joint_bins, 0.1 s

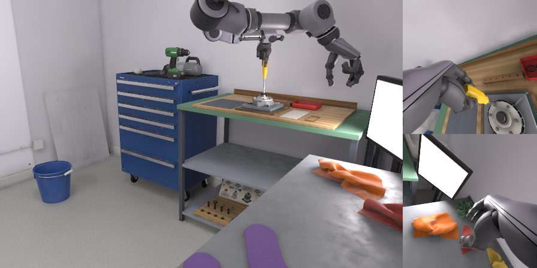R joints -21 28 114 10 -57 26, 380 -400 1120, 0 0 -100, 98 -18 0, 41, tips 15 19 124, 23 75 126, 5 75 125, -11 40 66, -27 38 59. L joints 4 14 88 -22 -84 74, 438 462 1108, -4 0 -100, -27 -96 1, 20, tips 14 -28 124, 22 -64 125, 5 -62 125, -12 -43 56, -28 -40 50. Torso joints 795. Base. Camera -207 -1330 1243, 15 95 -29, 99 -15 1

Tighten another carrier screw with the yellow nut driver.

128 128 128 128 128 128 111 128 128 128 128 128 128 128 128 128 128 128 128 128 128 128 143 126 109 130 106 165 13 128 128 128 128 128 128 128 128 128 128 128 128 128 128 128 128 128 128 128
